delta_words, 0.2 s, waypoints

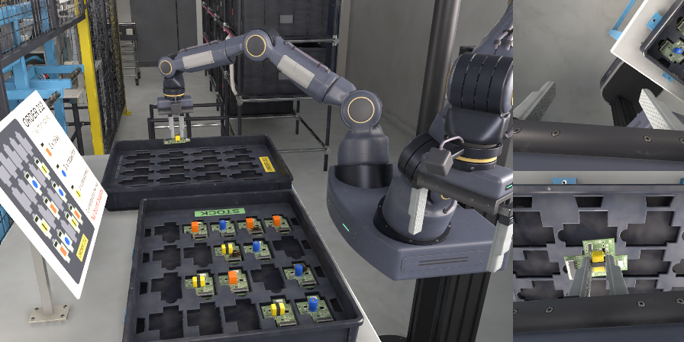R -258 503 1512, 1 100 -1, 97 -1 25, 18. L 276 349 580, 0 100 1, -61 0 79, 110. Base. Camera 624, 0 39 92, 100 -1 0

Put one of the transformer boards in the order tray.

R left 14 down 17 away 23 cw 4 close 8 L right 0
